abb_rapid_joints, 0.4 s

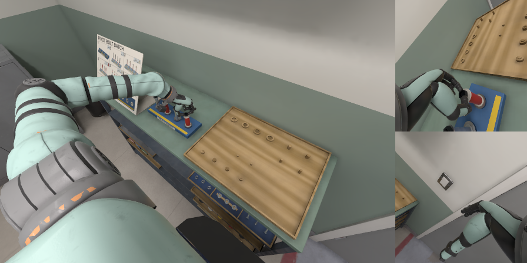R joints 104 99 -51 105 140 -117 75, 405 -351 507, 0 0 -100, 100 0 0, 81, tips 13 -10 103, 18 89 104, 3 90 105. L joints 9 88 -21 103 106 -44 -7, 427 429 90, -1 1 -100, -87 49 2, 6, tips 15 -25 90, 15 -51 92, 5 -37 55. Torso joints 279. Base. Head 40 47. Camera 98 51 582, 45 44 -77, 64 -76 -6
T_ROB_R: MoveAbsJ [103.6,99.0,-51.2,105.3,139.6,-117.0,74.6], vmax, fine, tool0;
T_ROB_R: g_MoveTo 80.6;
T_ROB_R: Set_thumb [12.6,-10.4,103.3];
T_ROB_R: Set_index [17.8,89.0,104.3];
T_ROB_R: Set_middle [3.4,89.6,105.3];
T_ROB_L: MoveAbsJ [8.8,87.9,-21.2,103.4,106.1,-44.4,-7.1], vmax, fine, tool0;
T_ROB_L: g_MoveTo 5.8;
T_ROB_L: Set_thumb [15.1,-25.4,90.3];
T_ROB_L: Set_index [15.3,-50.8,91.5];
T_ROB_L: Set_middle [5.3,-36.9,55.3];
Set_torso [278.9];
Set_base [0.0,0.0,0.0];
Set_head [40.2,46.9];

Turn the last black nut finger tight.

T_ROB_L: MoveAbsJ [24.5,74.7,-22.9,81.9,139.6,-89.6,-53.4], vmax, fine, tool0;
T_ROB_L: g_MoveTo 0.0;
T_ROB_L: Set_thumb [15.7,-31.7,87.9];
T_ROB_L: Set_index [16.4,-44.0,88.5];
T_ROB_L: Set_middle [5.3,-37.9,53.1];
Set_base [0.1,-0.2,0.0];
